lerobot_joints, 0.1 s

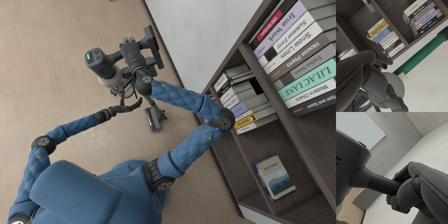R joints -13 120 53 121 48 -54 71, 620 -296 1159, 69 -9 -71, 72 9 69, 2, tips 16 35 120, 24 54 123, 6 53 121, -13 53 119. L joints 88 -6 -118 64 -105 -26 100, 585 -256 761, 74 -67 -5, 68 74 5, 96, tips 17 13 122, 29 -106 123, 6 -107 125, -18 -107 121. Torso joints 199. Camera 150 -235 1776, 25 -19 -95, -37 -93 8
{"right_j1.pos": -13.4, "right_j2.pos": 119.6, "right_j3.pos": 52.9, "right_j4.pos": 120.7, "right_j5.pos": 48.0, "right_j6.pos": -54.1, "right_j7.pos": 70.6, "right_grip.pos": 2, "right_thumb_x.pos": 15.7, "right_thumb_y.pos": 34.8, "right_thumb_z.pos": 120.3, "right_index_x.pos": 24.1, "right_index_y.pos": 53.9, "right_index_z.pos": 123.1, "right_middle_x.pos": 5.6, "right_middle_y.pos": 52.6, "right_middle_z.pos": 120.7, "right_ring_x.pos": -13.2, "right_ring_y.pos": 53.2, "right_ring_z.pos": 118.9, "left_j1.pos": 88.2, "left_j2.pos": -5.9, "left_j3.pos": -117.6, "left_j4.pos": 63.6, "left_j5.pos": -105.2, "left_j6.pos": -26.5, "left_j7.pos": 99.8, "left_grip.pos": 100, "left_thumb_x.pos": 16.9, "left_thumb_y.pos": 12.6, "left_thumb_z.pos": 122.0, "left_index_x.pos": 29.1, "left_index_y.pos": -106.0, "left_index_z.pos": 123.5, "left_middle_x.pos": 5.6, "left_middle_y.pos": -106.9, "left_middle_z.pos": 124.6, "left_ring_x.pos": -18.0, "left_ring_y.pos": -107.0, "left_ring_z.pos": 121.0, "t1.pos": 199.1}

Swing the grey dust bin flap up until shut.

{"right_j1.pos": -13.2, "right_j2.pos": 119.7, "right_j3.pos": 53.0, "right_j4.pos": 120.5, "right_j5.pos": 48.8, "right_j6.pos": -53.9, "right_j7.pos": 70.1, "right_grip.pos": 0, "right_thumb_x.pos": 20.6, "right_thumb_y.pos": 57.4, "right_thumb_z.pos": 111.5, "right_index_x.pos": 23.1, "right_index_y.pos": 37.8, "right_index_z.pos": 116.1, "right_middle_x.pos": 5.6, "right_middle_y.pos": 52.5, "right_middle_z.pos": 120.7, "right_ring_x.pos": -13.3, "right_ring_y.pos": 53.0, "right_ring_z.pos": 118.8, "left_j1.pos": 87.4, "left_j2.pos": -7.5, "left_j3.pos": -117.6, "left_j4.pos": 58.6, "left_j5.pos": -110.8, "left_j6.pos": -27.6, "left_j7.pos": 106.4, "left_grip.pos": 100, "left_thumb_x.pos": 16.8, "left_thumb_y.pos": 12.6, "left_thumb_z.pos": 122.0, "left_index_x.pos": 29.1, "left_index_y.pos": -105.9, "left_index_z.pos": 123.5, "left_middle_x.pos": 5.6, "left_middle_y.pos": -106.9, "left_middle_z.pos": 124.6, "left_ring_x.pos": -18.0, "left_ring_y.pos": -107.0, "left_ring_z.pos": 121.0, "t1.pos": 199.0}
